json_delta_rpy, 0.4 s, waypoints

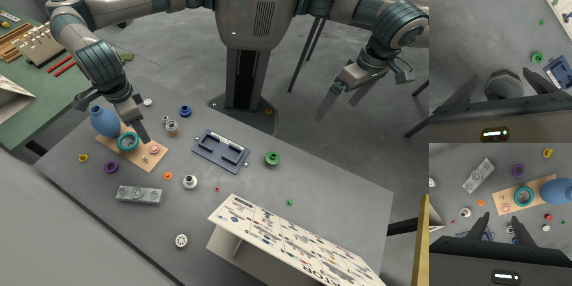R 621 -293 181, -1 0 -100, -72 -69 1, 64. L 460 301 212, 0 0 -100, 59 -81 0, 128. Base. Camera 939 14 713, -50 -11 -86, -18 98 -2

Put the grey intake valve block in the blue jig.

{"right": {"position": {"x": 92.9, "y": -0.9, "z": -57.3}, "rotation": {"roll": -0.1, "pitch": -1.0, "yaw": -24.6}}, "left": {"position": {"x": 0.0, "y": 0.9, "z": -0.4}, "rotation": {"roll": 0.1, "pitch": 0.2, "yaw": 0.0}}}
